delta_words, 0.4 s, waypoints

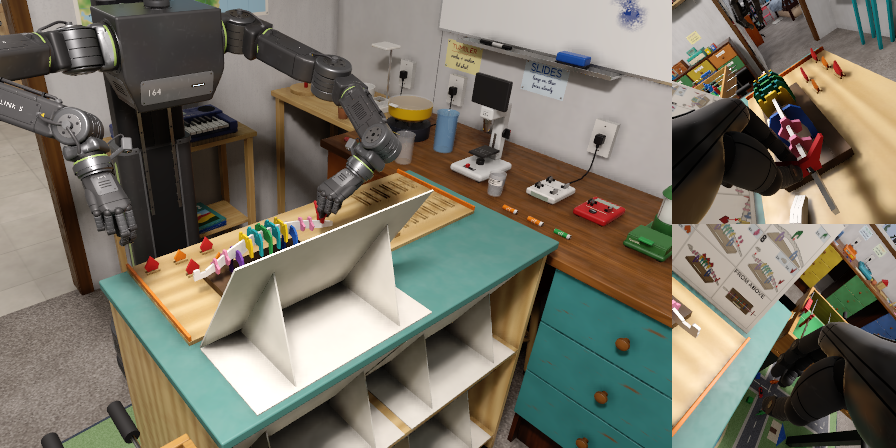R -368 543 849, 0 100 0, 64 0 -76, 19, tips 13 24 105, 20 55 105, 5 55 105, -9 34 55, -19 34 49. L -4 610 1070, -23 97 7, 75 13 65, 0, tips 13 -30 105, 14 -44 106, 5 -36 57, -9 -35 50, -18 -34 46. Base. Camera 721, 2 51 86, 100 -4 0

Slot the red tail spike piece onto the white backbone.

R right 0 tipaway 0 open 1t500500499i500500500r500500500l501500499 L right 1 down 12 tipaway 0t501495499i501505498m500500501r500501501l501501501 B500500500
